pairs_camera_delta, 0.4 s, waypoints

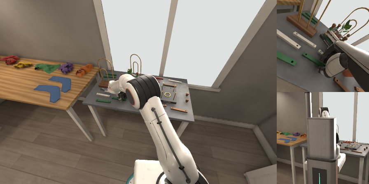R -154 57 1023, 1 72 70, 20 -68 70, 24, tips 21 44 176, 30 89 178, 6 90 178, -18 90 173, -39 94 155. Base. Camera 791, 0 -71 -70

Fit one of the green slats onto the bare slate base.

position x=+0 y=+6 z=+6 rotation rx=+0.3 ry=-0.5 rz=-0.2 grip=-1 thumb thumb_x=+0 thumb_y=+0 thumb_z=+0 index index_x=+0 index_y=+0 index_z=+0 middle middle_x=+0 middle_y=+0 middle_z=+0 ring ring_x=+0 ring_y=+0 ring_z=+0 little little_x=+0 little_y=+0 little_z=+0
